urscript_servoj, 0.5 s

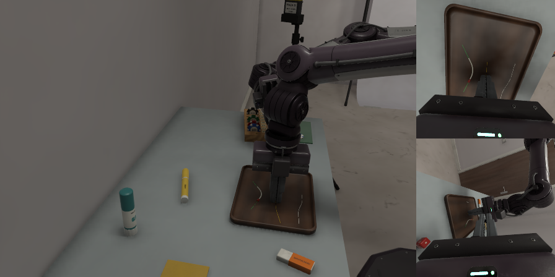R joints 88 8 -114 48 24 65 -160, 590 152 133, -30 93 -19, 11 24 97, 4. L joints 116 36 -131 74 -70 26 -140, 581 311 17, 0 0 -100, -100 -9 0, 1. Torso joints 573. Camera 591 947 462, 19 -87 -44, -98 -22 0
servoj([1.5443, 0.1389, -1.9868, 0.8448, 0.4202, 1.1315, -2.7838]) # right
rq_move(245) # right
servoj([2.0174, 0.6287, -2.2924, 1.2951, -1.2304, 0.4603, -2.4358]) # left
rq_move(253) # left
set_torso([0.573])

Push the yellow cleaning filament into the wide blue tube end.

servoj([1.5457, 0.1403, -1.9874, 0.8479, 0.4206, 1.1301, -2.7836]) # right
rq_move(243) # right
servoj([2.0391, 0.6252, -2.2864, 1.2830, -1.2639, 0.4894, -2.4342]) # left
rq_move(244) # left
